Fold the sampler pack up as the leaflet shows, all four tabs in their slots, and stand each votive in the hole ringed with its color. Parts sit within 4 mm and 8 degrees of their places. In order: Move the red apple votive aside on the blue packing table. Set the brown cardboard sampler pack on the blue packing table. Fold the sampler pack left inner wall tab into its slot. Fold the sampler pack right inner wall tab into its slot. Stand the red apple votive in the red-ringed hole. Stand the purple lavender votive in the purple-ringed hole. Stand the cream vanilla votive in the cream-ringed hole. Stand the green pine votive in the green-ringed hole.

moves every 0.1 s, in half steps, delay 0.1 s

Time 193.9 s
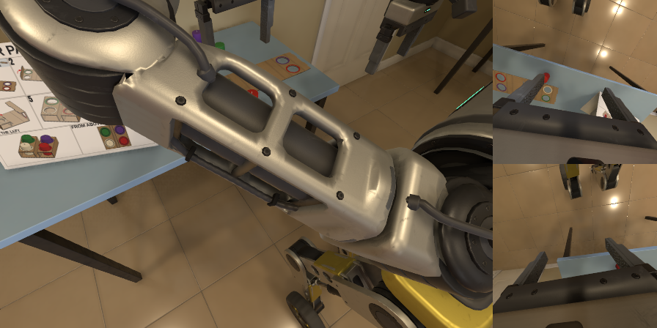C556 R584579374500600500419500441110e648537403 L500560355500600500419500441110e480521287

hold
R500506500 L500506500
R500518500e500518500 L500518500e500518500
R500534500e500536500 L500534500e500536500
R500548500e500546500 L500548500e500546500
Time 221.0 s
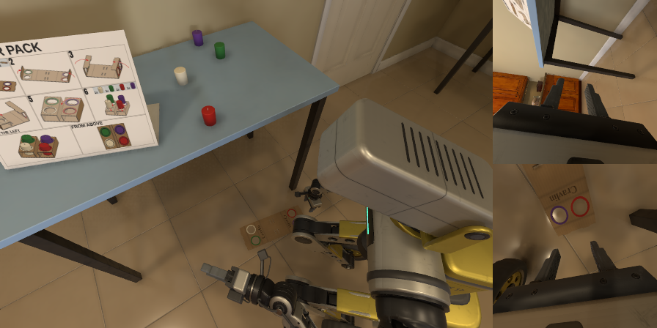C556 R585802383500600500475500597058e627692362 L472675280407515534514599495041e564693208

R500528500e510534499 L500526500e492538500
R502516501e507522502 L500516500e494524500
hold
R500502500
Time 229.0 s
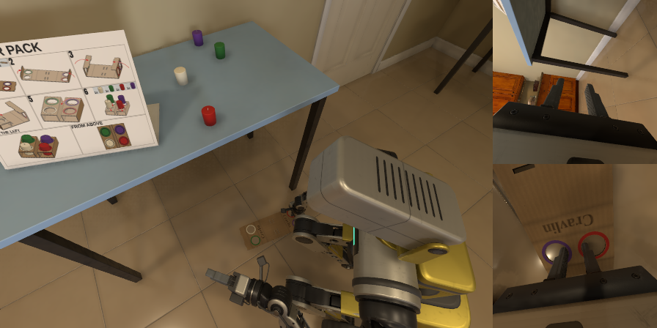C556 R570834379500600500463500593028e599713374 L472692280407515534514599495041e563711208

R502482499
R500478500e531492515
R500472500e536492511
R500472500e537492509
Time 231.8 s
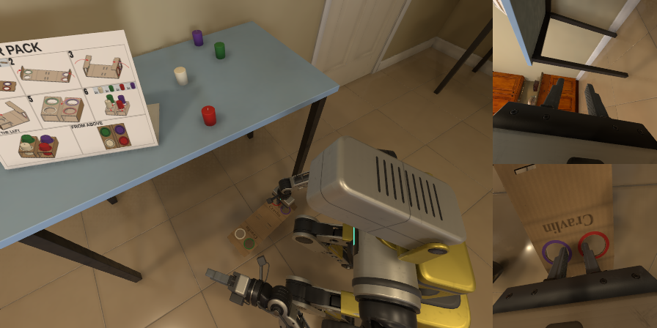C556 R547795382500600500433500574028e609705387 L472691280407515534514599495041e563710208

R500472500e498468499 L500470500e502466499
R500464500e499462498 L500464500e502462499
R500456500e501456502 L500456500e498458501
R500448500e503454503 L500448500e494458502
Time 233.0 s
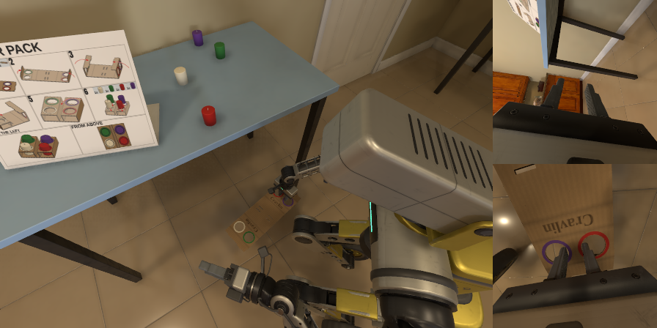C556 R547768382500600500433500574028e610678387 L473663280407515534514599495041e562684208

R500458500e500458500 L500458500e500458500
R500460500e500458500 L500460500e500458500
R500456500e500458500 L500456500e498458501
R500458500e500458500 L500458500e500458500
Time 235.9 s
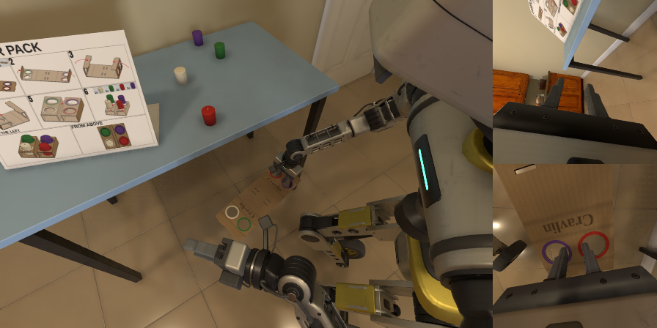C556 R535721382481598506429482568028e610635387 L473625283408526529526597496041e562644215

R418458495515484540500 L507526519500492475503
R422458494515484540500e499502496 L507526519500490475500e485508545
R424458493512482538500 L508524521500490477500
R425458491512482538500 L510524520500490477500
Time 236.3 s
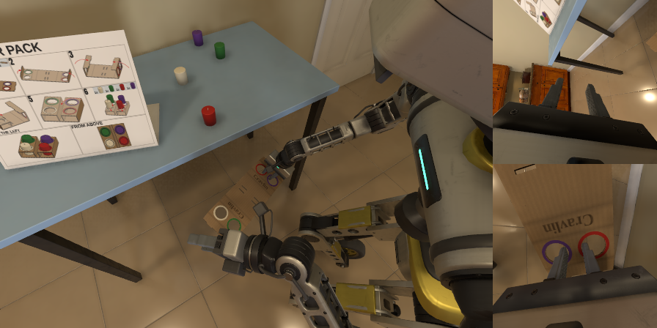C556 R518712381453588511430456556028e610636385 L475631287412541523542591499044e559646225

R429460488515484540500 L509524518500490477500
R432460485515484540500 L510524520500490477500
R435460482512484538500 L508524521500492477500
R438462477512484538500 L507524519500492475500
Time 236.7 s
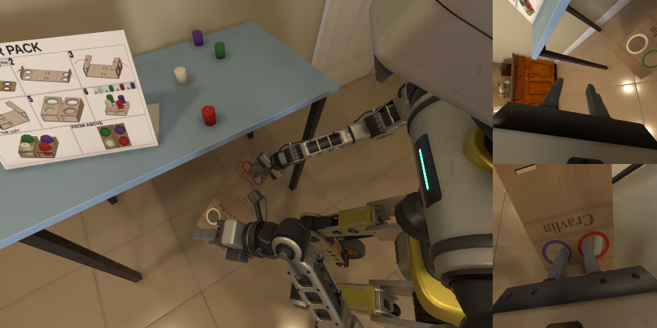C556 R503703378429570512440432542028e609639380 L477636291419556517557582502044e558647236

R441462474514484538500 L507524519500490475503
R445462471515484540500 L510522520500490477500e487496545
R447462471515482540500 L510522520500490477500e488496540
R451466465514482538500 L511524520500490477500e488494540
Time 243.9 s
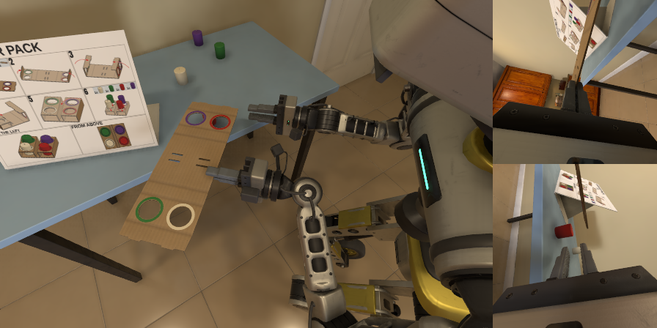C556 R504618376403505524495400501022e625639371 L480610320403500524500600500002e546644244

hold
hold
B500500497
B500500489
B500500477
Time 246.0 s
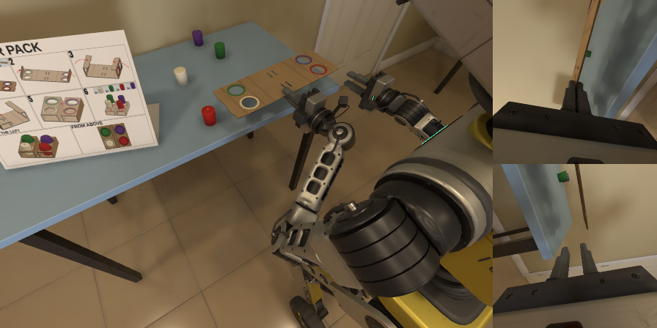C556 R589618416446505584497400504022e673639328 L533610392445500584500600500002e529644291

R497500501 B500500478
L498500499 B500500490
R497500501500498500500
hold
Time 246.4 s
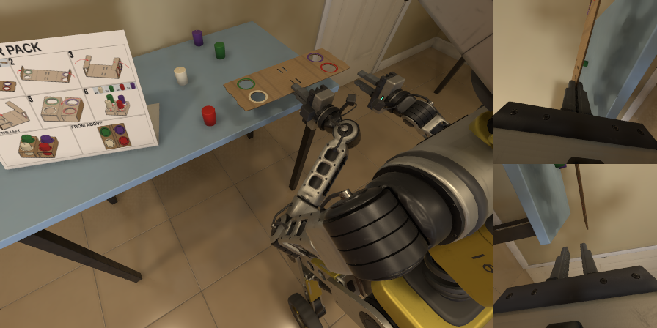C556 R594618416449505586497400504022e674639326 L537610394449500586500600500002e529644294

hold
hold
E500494
E500473
E500443
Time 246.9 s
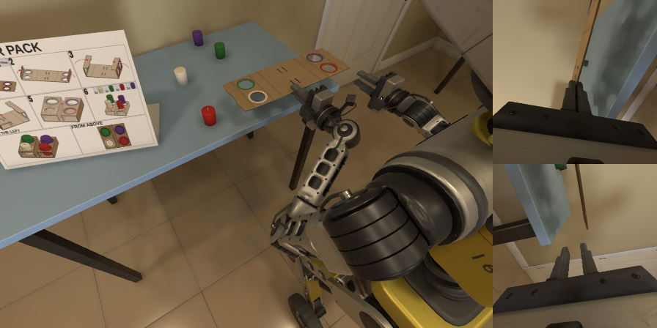C556 R593618416449505586497400504022e674638326 L537610394449500586500600500002e529644294

E500414
E500401
E500409
E500437
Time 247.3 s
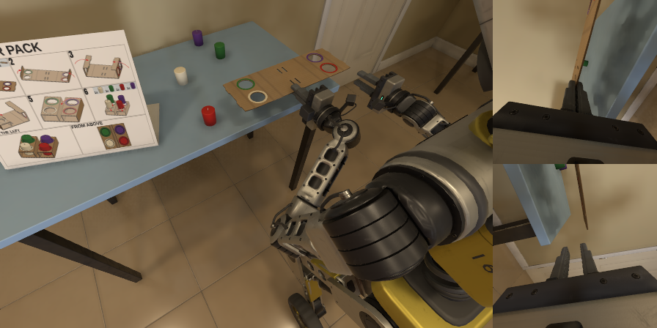C556 R593618416449505586497400504022e674638326 L537610394449500586500600500002e529644294

hold
hold
hold
hold
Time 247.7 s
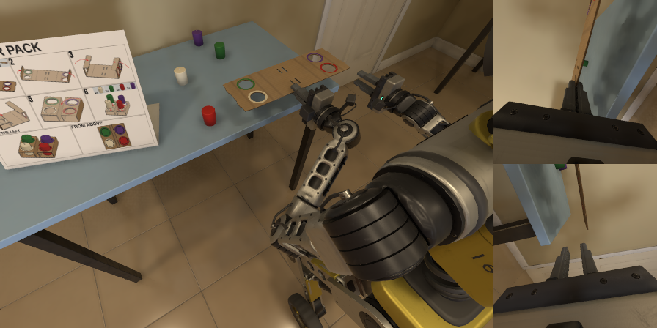C556 R593618416449505586497400504022e674638326 L537610394449500586500600500002e529644294

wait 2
L500514500
L498530499
L497546498
L498558496
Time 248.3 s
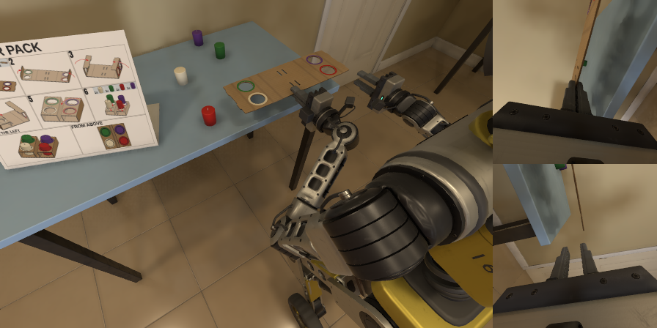C556 R593618416449505586497400504022e674638326 L536614394449500586500600500002e528644291

L498566496500498500500e492504477
L498566496
L497554498
L498542499
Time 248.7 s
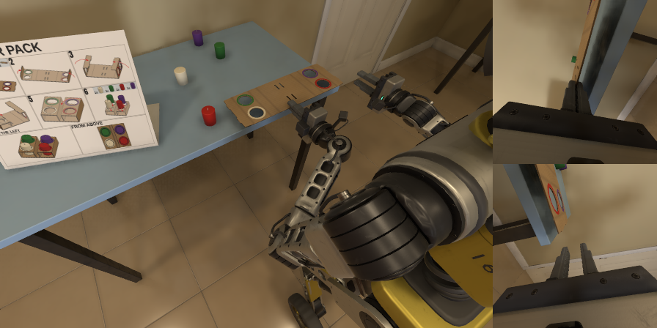C556 R593618416449505586497400504022e674638326 L536628393448500585500600500002e527645286

L500530500
L500520500
L500510500
L500504500
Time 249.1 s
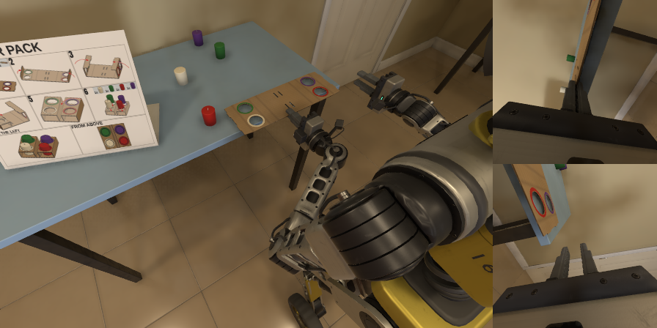C556 R593618416449505586497400504022e675638326 L536634393448500585500600500002e527646285

hold
hold
hold
L500500500500500500520
hold
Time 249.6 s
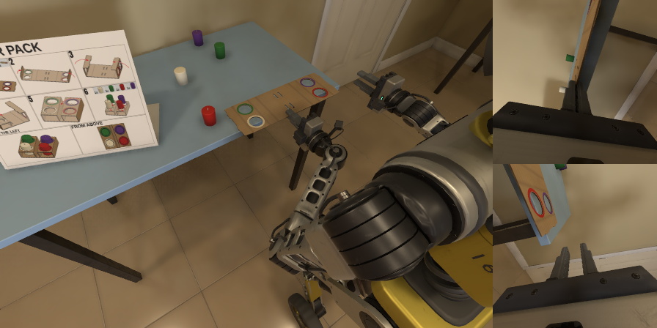C556 R593618416449505586497400504022e674638326 L536634393448500586500600500014e527646285

hold
hold
L504500493
L511500481
L518500469
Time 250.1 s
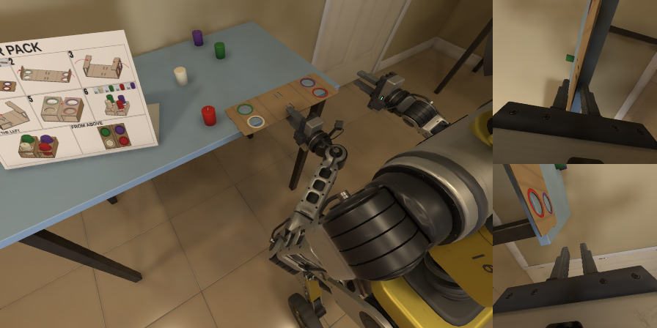C556 R593618416449505586497400504022e674638326 L536634392448500586500600500022e528646284

L522500457e504504472
L500498447e485500462
L460496441e458494444
R493506496 L424494439498500499500e435484431
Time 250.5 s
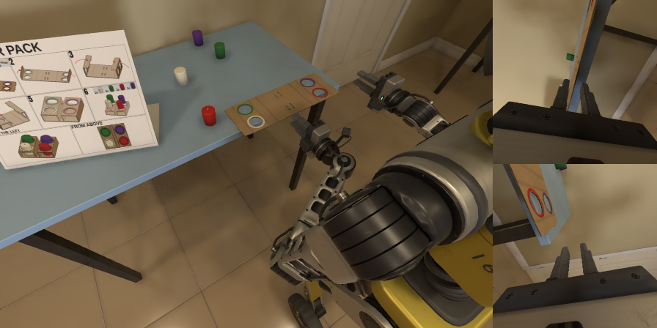C556 R594618416449505586497400504022e674638326 L538634382448500586500600500022e524646275

R484520491 L410494440e426474428
R472534484 L405492444497498498500e424464432
R462548478 L402490449495498497500e436460430
R460548477499498502500 L415488459e463468431
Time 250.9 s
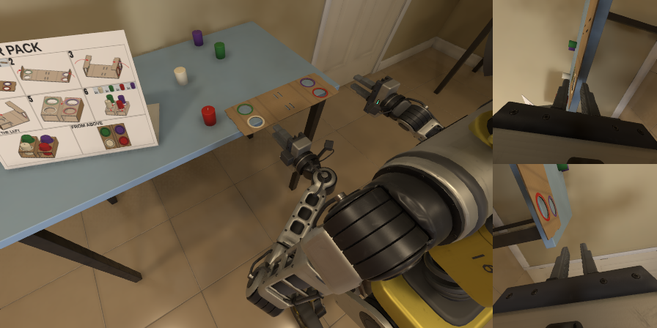C556 R589623414449505586497400504022e668641319 L518632370448503585501600498022e509639259

R469538482 L437490469498500499500e486478444
R481522489 L461492483498500499500e496488466
R491510495 L483496493
hold
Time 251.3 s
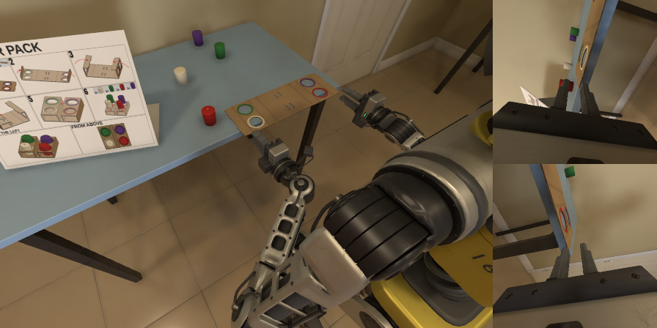C556 R583630411448505585498400504022e662643314 L506630364448505586502600496022e507635251

hold
hold
R501512507505500503500 L497512505505500503500e519508495
R498522512509500505500 L495522513509500505500e536516493
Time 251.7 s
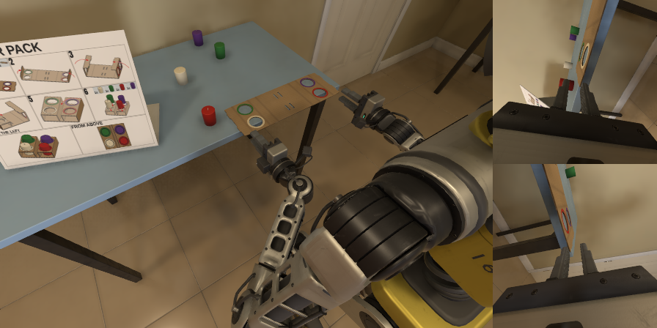C556 R583631411448503585499400503022e661643313 L506631364448503585501600497022e508636251

R488520525 L485520526e537520507
R479510537 L479512537e529520521
R479504537 L480504535e521516523
R484502523 L486502524e513512517
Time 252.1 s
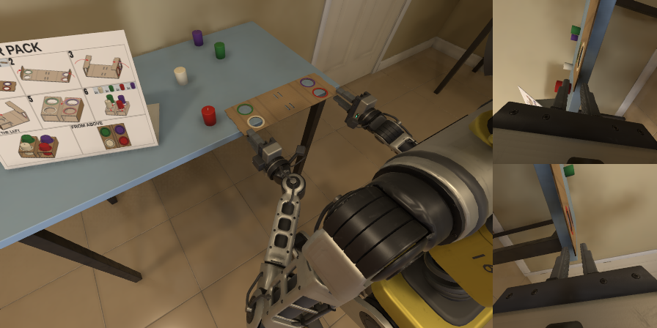C556 R580634418448500585500400500022e656645317 L503634371448500585500600500022e515640254

R491500511 L493500512
hold
hold
R501500498500500500478 L501500498500500500478
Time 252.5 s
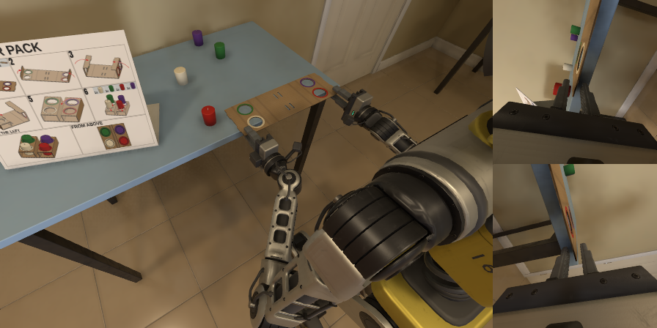C556 R579634419448500585500400500022e655646319 L502634372448500586500600500022e515641255

hold
L500500500
hold
hold
hold
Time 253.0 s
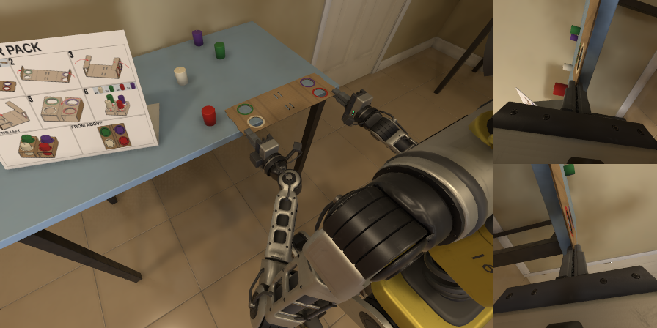C556 R579634419448500585500400500002e655646319 L502634372448500586500600500002e515641255

R500498500509500489500 L500498500494500510500e508502498
R500496500516500477500 L500496500487500523500e513504498
R500494500521500466500 L500494500480500535500
R498494499525500456500 L500494500473500544500
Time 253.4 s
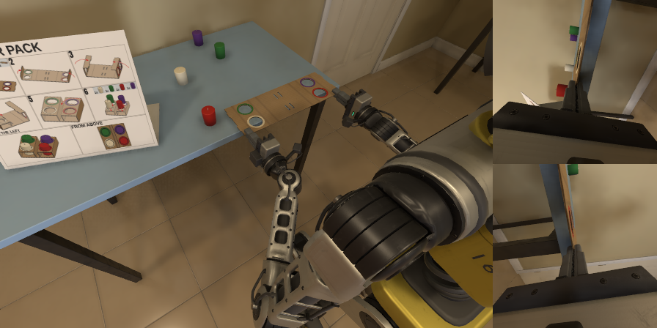C556 R579633419448500585486401491002e657645320 L502633372448500586485599492002e516641255

R498494499528500451500 L502496501471500548500
R498496499529500450500 L502496501470500549500
R497498498529500450500e532492537 L503498502470500549500e471490511
R496498500529500450500 L503498502470500549500
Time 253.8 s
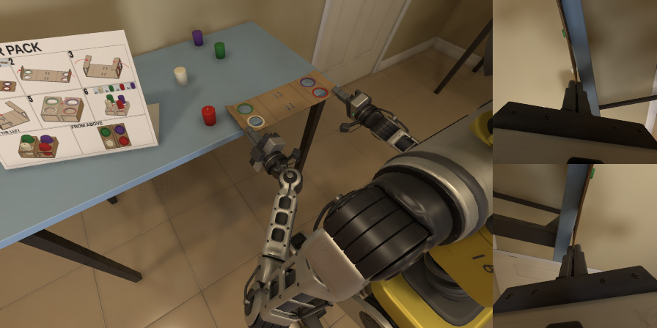C556 R578632418448500586453417471002e662644326 L502631372448499585453583472002e511639256

R496498500529498450500 L505498503470500549500
R495498497529500450500 L505498503468500549500
R495498497529500450500e526486540 L505498503469500547500e474488513
R495498497530500451500 L505498503471500548500
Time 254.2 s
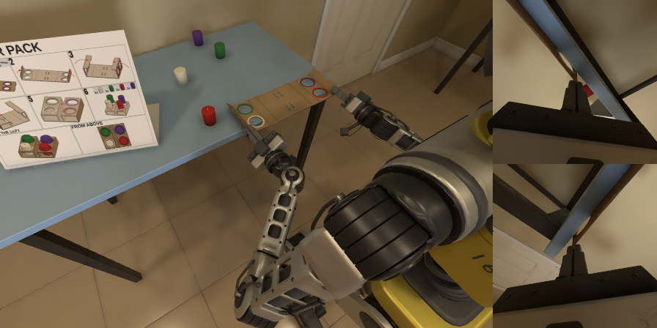C556 R577631418448500586428446456002e667642334 L503630373448500585428554456002e506638259

R495498497529500452500 L506498506470500549500
R495500497528500451500 L506500506468500548500
R492500498528500451500e518484542 L507502504469500547500
R492500498528498451500e516484541 L507500504471500548500
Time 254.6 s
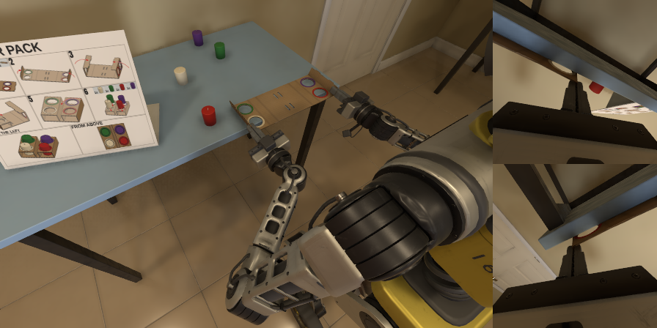C556 R576630417448500586415485449002e670639342 L505630374448500585416515449002e503636262

R490490497530498451500e510486540 L508490507470500549500
R488478498529500452500e505486544 L506478510470500549500
R484472500529500452500 L507472516471500548500
R478472502529498452500 L508472518471500548500e479488537
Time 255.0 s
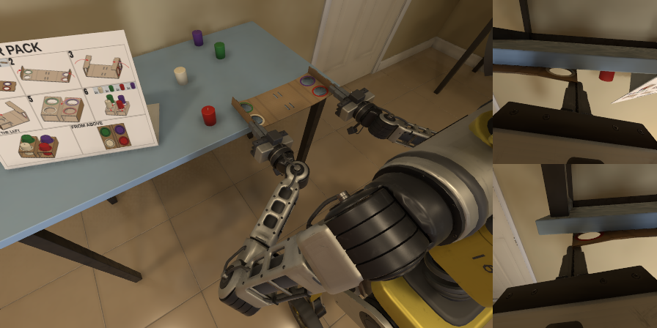C556 R574626417449500586417526450002e671636351 L506626376448499585418474450002e499634266

R474476501528498451500 L510474524469500547500
R471478502528498451500 L510478527469500547500
R467480502529498452500 L513480530471500548500
R463484500529498452500 L516484532471500548500
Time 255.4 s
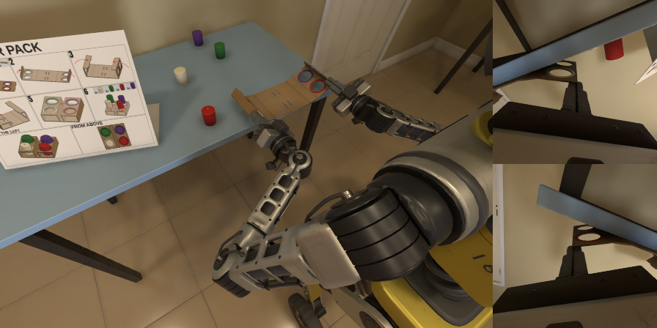C556 R569621418449500586434564460002e667634360 L507621380448499585435436459002e496632275

R462488499527498453500 L520488534469502547500e494492552
R460492498527498453500 L520492534470502545500e494490552
R458496497527498453500 L520494534470500545500e497490549
R461498496528498451500 L521498532471500548500
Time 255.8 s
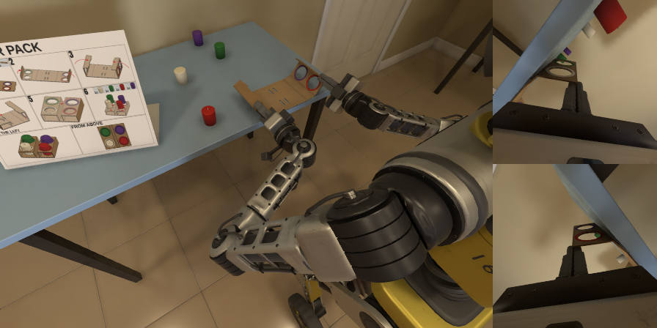C556 R561618418449500586461589477002e660633368 L511618387448499585462411476002e495630285

R462502494528498451500 L522502531471500548500
R465504492527498453500e471490527 L523504529472500546500
R473506491522498462500e477490521 L519506522476500539500
R479506493517498470500e483494513 L514506515482500529500
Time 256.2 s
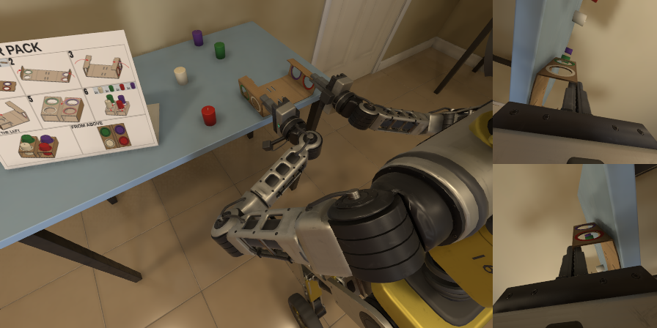C556 R555618417448500586493600496002e654631373 L515618392448499585493400495002e495628293

R487506495509498484500e492498507 L507504508489500515500
R494504499503498495500
R498504499
hold
R498502499500498500538
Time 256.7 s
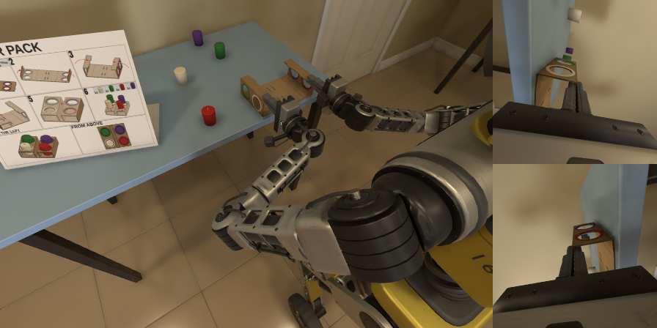C556 R554618416448500586500600500002e653630374 L516618393448500585500400500002e496628294

hold
R498502499
R500502500499500502500
R497500501497500501497
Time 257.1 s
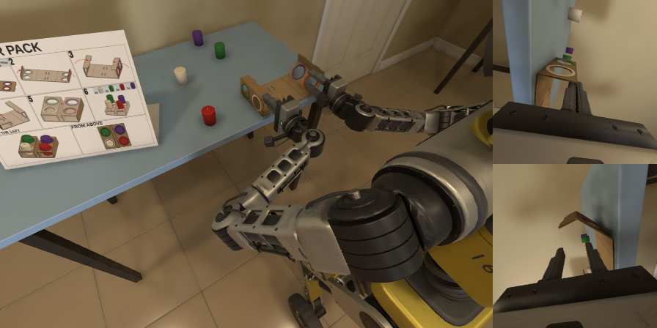C556 R553619416448500585500600501040e653630374 L516618393448500585500400500002e495628294

R488502505490500494500
R478506511479500488494
R469510515469500482500
R462512518462500478495
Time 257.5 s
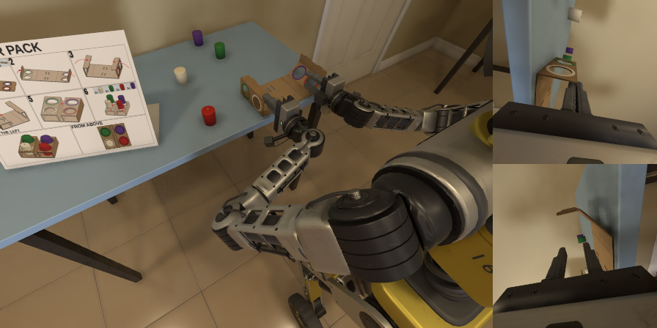C556 R550620418448512585506599490032e647629377 L516618393448500585500400500002e495628294

R458514518459500475500
R459516516457500474496
R461518517457500474500
R460520519458500476500
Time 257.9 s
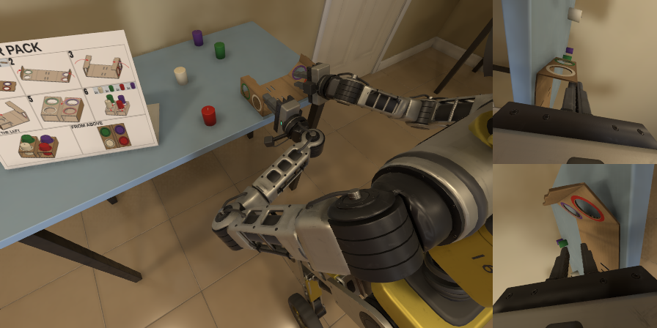C556 R542623421454545576524589461023e632624382 L516618393448500585500400500002e496628294

R460522521458500476500
R462524522459500475497
R466522520464500478500
R472520514470500483500
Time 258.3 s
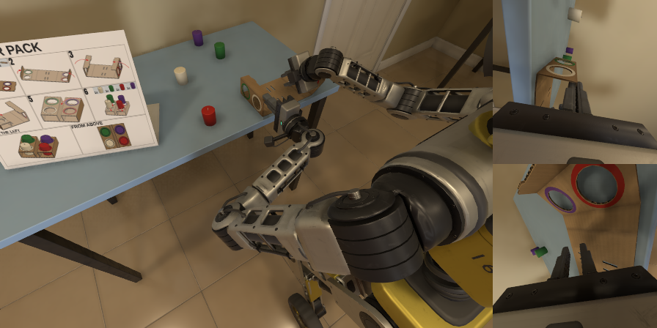C556 R533627426465573558538568437020e616616385 L516618393448500585500400500002e496628294

R483520509482500492500
R494520503 L500502500
R500520500
R502518501
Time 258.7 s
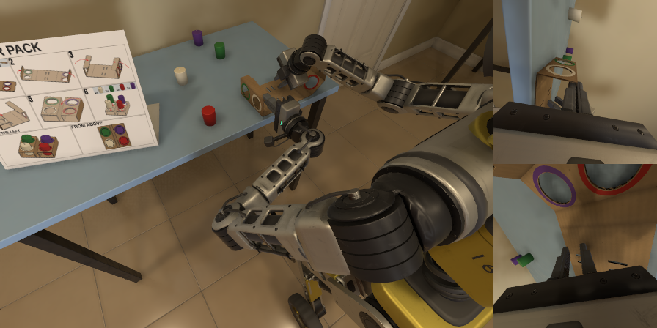C556 R530631427469581550542558431020e612614385 L516618393448500585500400500002e496628294

R502520501
R502518501499500497500
R502518501
hold
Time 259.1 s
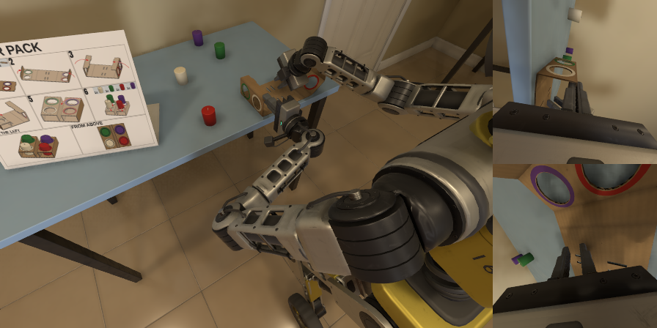C556 R530631427469581550542559431019e612614385 L516618393448500585500400500002e496628294

L502502501498500503500
L507502504493500512500
L512500507484500523500
L518498513478500536500
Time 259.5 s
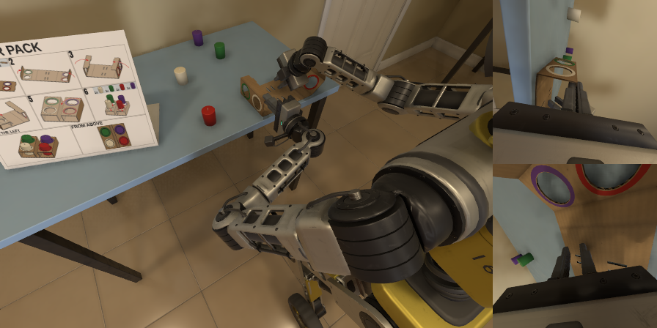C556 R530631427469581550542559431019e612614385 L517618394448500585506400503002e496628296

L523498516472500546500e501482535
L527500518470500549500e502480538
L525504517470502549500
L525508517470502549500
